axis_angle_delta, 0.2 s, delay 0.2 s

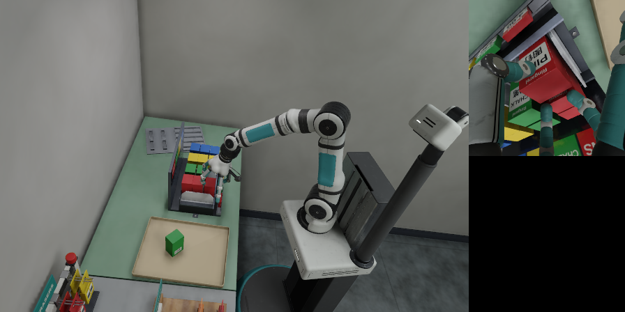R 447 -262 158, 29 -6 -95, 93 -20 30, 56, tips 0 -36 146, 110 -36 132, 21 29 146, -22 29 147, -111 -36 131. Base. Camera 654 774 1228, -21 -73 -65, -98 16 13

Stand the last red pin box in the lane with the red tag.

position: 0.3 -0.1 0.5; rotation: -0.08 -0.99 0.09 0.6; gripper: 5.7; thumb: 0.0 0.0 0.0; index: 0.0 0.0 -0.1; middle: 0.0 0.1 0.0; ring: 0.0 0.0 0.0; little: -0.1 -0.1 -0.1
